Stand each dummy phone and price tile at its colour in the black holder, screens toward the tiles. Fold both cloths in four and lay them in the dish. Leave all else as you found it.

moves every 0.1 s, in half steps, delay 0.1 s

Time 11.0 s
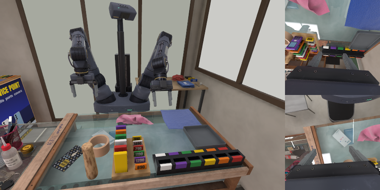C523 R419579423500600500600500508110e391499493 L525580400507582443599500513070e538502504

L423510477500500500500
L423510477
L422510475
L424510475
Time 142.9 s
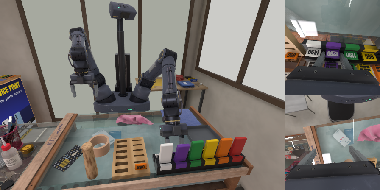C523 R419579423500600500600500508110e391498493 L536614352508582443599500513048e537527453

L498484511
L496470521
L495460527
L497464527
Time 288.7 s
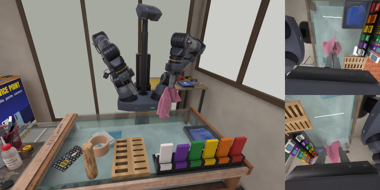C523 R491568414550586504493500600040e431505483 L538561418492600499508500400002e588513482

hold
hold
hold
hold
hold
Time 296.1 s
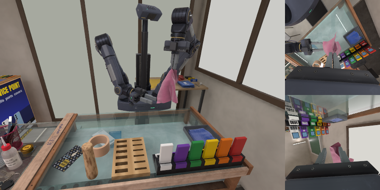C523 R518581416586509450551499586040e440508472 L538536417495600493581500442002e578509483

R528502487
R513500494
hold
R500498502
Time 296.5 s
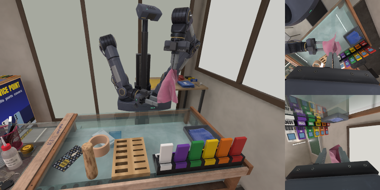C523 R524582413586509449551499586040e445509469 L538536417495600493581500442002e578509483

hold
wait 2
R498498502498500500496
hold
R498498502500500500500
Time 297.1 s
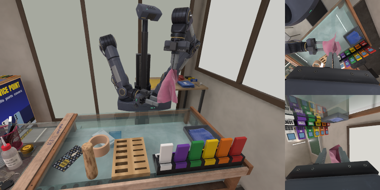C523 R524582413586509449551500586040e446509469 L538536417495600493581500442002e578509483

R500498502500500500496
hold
R500500502500500500496
hold
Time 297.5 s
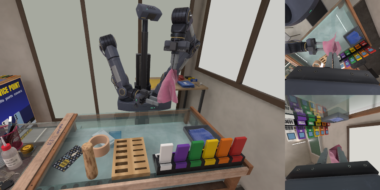C523 R524582413586509449551500586032e446509469 L538536417495600493581500442002e578509483

R498498502500500500496
hold
R500498502500500500496
hold
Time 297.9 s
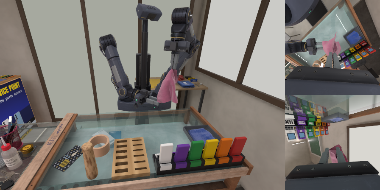C523 R524582413586509449551500586024e445509469 L538536417495600493581500442002e578509483

R500500502500500500496
hold
R498498502500500500496
hold
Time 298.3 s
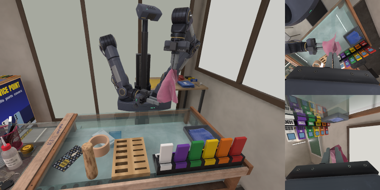C523 R524582413586509449551500586012e446509469 L538536417495600493581500442002e578509483

R498498502500500500497
hold
R500498502500500500497
hold
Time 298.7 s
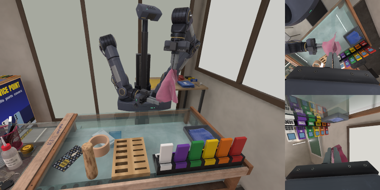C523 R524582413586509449551500586008e445509469 L538536417495600493581500442002e578509483

hold
hold
R501500504500500500497
hold
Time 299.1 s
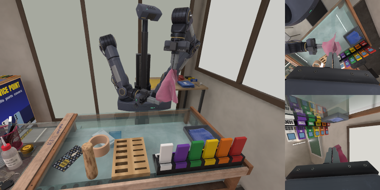C523 R524582413586509449551500586002e445509470 L538536417495600493581500442002e578509483

hold
R498498502498500500506
hold
hold
R498490500503498504500 L500504502497502505500
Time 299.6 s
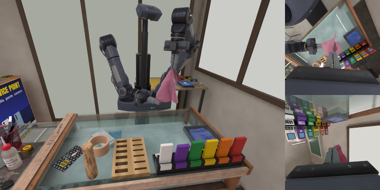C523 R524582413586509449551500586002e446509469 L538536417495600493581500442002e578509483

R494482501504494511500 L502510502495506509500
R492472503504492520500 L504514501492512514500
R489466504504490524500 L504516501489514518500
R486462502507488527500 L504520501488516522500
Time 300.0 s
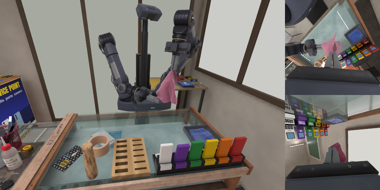C523 R523579413587516453548502588002e442506476 L539538417488599490578503438002e582508486

R486462502507488527500 L504520499486516523500
R486460502505490528500 L506520497486516523500
R486462502505490528500 L506518499487516521500
R484462501505490528500 L506518501487516521500
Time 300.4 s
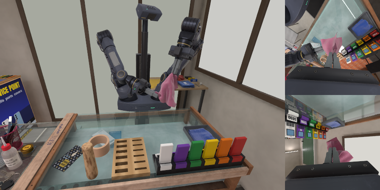C523 R521571413585535461540507592002e437502488 L540542416471594484570509429002e589508494

R482462501507488527500 L504518501487516521500
R483462505507488527500 L504520501488516522500
R484464503507490529500 L504518499488516522500
R486464502507490529500 L502518500487516521500e522510512
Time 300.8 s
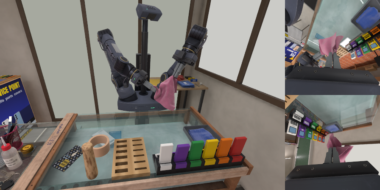C523 R517563413579552469530510595002e436500494 L541546416455587480559512420002e593508501

R486464502507490529500 L498518500487518521500
R489462504505488528500 L496520501487518521500
R492462503505488528500 L492520501488516522500
R494460503507490527500 L488520500488516522500
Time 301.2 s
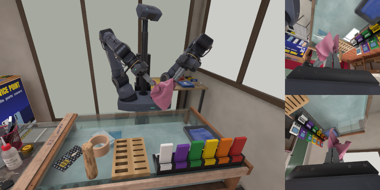C523 R515555413569569478521510597002e439499495 L541551415440577479547513412002e597510503

R496460503507490527500 L484518501488516522500
R498460502505488528500 L484518501487516521500
R497460505505488528500 L484520501487516521500
R497460505507490527500 L484520501487516521500
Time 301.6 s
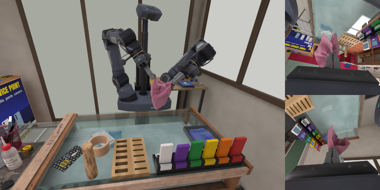C523 R514547413555582486512509599002e445499491 L538555415426565481534511407002e602513502

R496458503507488527500 L482520501488518522500
R498458502507488527500 L484518501487518521500
R498458502507488527500 L484518501487516521500
R496458503505488528500 L484518503487516521500
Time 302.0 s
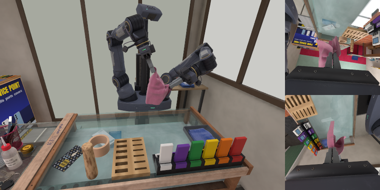C523 R513538413539592494502506600002e455501485 L535559415415551485521507402002e610521497

R494460503505490526500 L484518503489516520500
R496466503506492521500 L486516502491514518500
R496476503505494515500 L490510502492510514500
R496488503501496508500 L494504503
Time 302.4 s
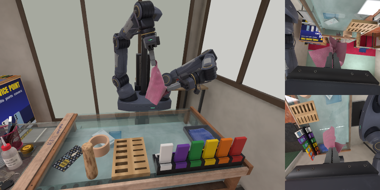C523 R513530413521598500494501600002e466506476 L532563415407537492509502400002e616531491

R495494505
hold
hold
hold
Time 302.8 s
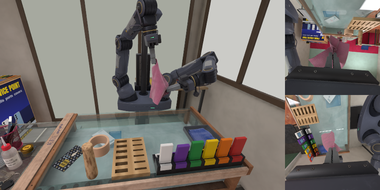C523 R513529414518598501493500600002e469507474 L532564415406534493507500400002e618533490

hold
L496498503
R494500501
hold
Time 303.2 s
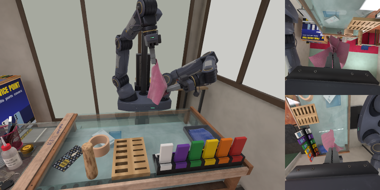C523 R513529413518598501493500600002e469507474 L532564415406534493508500400002e618533490

R496498503 L496500501
hold
hold
hold
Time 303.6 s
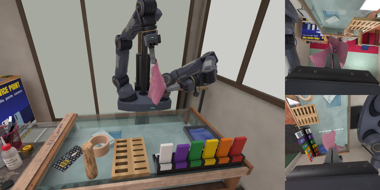C523 R513529413518598501493500600002e469507474 L531564415406534493507500400002e617533490

L498498502500500500540
L498498502500500500540
L498498502500500500540
L496498503500500500540
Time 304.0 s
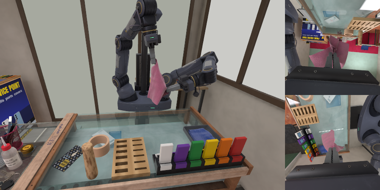C523 R513529413518598501493500600002e469507474 L531564415406534493508500400002e617533490

L496498503500500500540
L498498502500500500530
L498498502
hold
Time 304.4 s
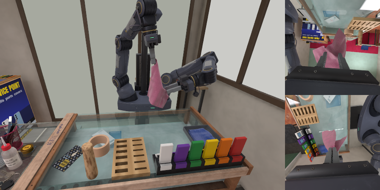C523 R513529413518598501493500600002e469507474 L531564415406534493508500400042e617533490

hold
hold
L503500504
L515504505498500500500
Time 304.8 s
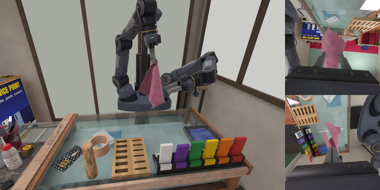C523 R513529413518598501493500600002e469507474 L531564415406534493508500400045e617533490

L534508506499500504500
L550512507499500506500
L562516505499500506500
L564518507499500508500
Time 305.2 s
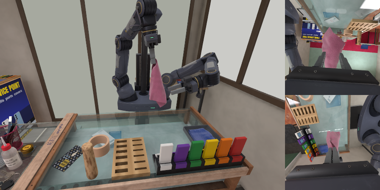C523 R513529413518598501493500600002e469507474 L538566415405532493508500400045e620535493

L560516508499500508500
L546510508
L531506505500502502500
L513502504
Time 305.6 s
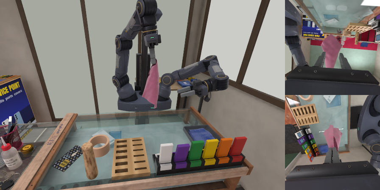C523 R513529413518598501493500600002e469507474 L551569416404527492508500400045e625540496

hold
L496500503
hold
hold
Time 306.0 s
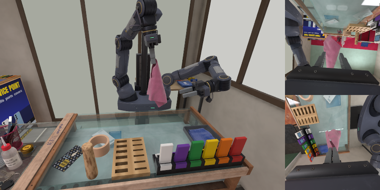C523 R513529413518598501493500600002e469507474 L553570417404526493507500400045e625541496

hold
hold
hold
hold
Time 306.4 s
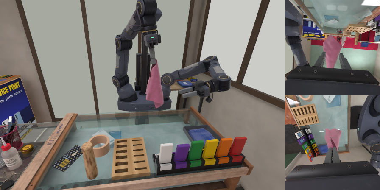C523 R513529413518598501493500600002e469507474 L553570416404526493507500400045e625541496

hold
hold
hold
hold
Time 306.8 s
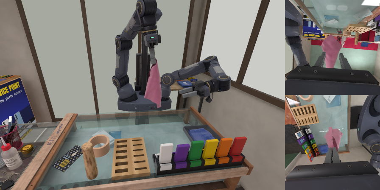C523 R513529413518598501493500600002e469507474 L553570416404526493507500400045e625541496

hold
hold
hold
hold
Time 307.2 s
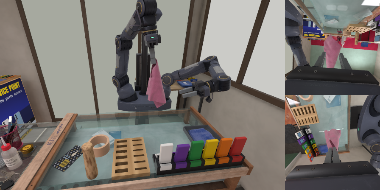C523 R513529413518598501493500600002e469507474 L553570416404526493507500400045e625541496

hold
hold
hold
hold
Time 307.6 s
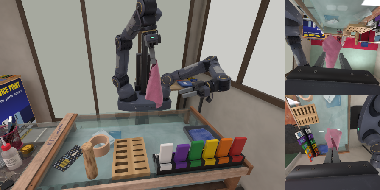C523 R513529413518598501493500600002e469507474 L553570416404526493507500400045e625541496

hold
hold
hold
hold
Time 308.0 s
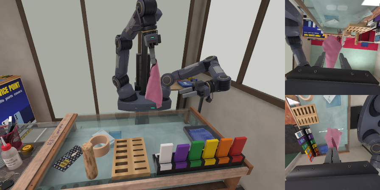C523 R513529413518598501493500600002e469507474 L553570416404526493507500400045e625541496

hold
hold
hold
hold
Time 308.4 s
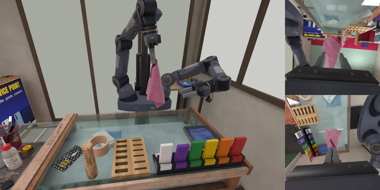C523 R513529413518598501493500600002e469507474 L553570416404526493507500400045e625541496

hold
hold
hold
hold
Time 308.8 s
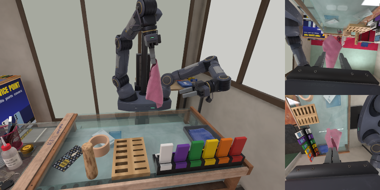C523 R513529413518598501493500600002e469507474 L553570416404526493507500400045e625541496

hold
hold
hold
hold
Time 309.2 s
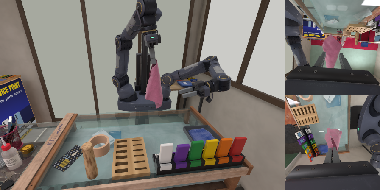C523 R513529413518598501493500600002e469507474 L553570416404526493507500400045e625541496

hold
hold
hold
hold
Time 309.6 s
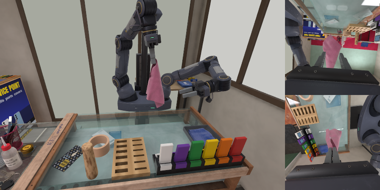C523 R513529413518598501493500600002e469507474 L553570416404526493507500400045e625541496

hold
hold
hold
hold
